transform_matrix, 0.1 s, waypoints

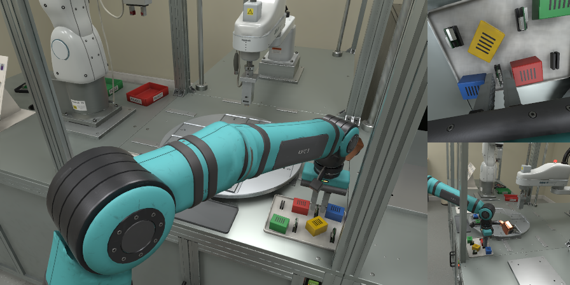R 584 -588 38, 0 0 -100, 36 93 0, 14. Base. Camera -47 -308 647, 84 0 -54, 0 -100 0
matrix: -0.933 0.360 0.003 0.584 0.360 0.933 0.001 -0.588 -0.003 0.002 -1.000 0.038; gripper: 0.014
base: 0.000 0.000 0.000

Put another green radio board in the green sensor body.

matrix: -0.933 0.360 0.004 0.583 0.360 0.933 0.000 -0.588 -0.004 0.001 -1.000 0.034
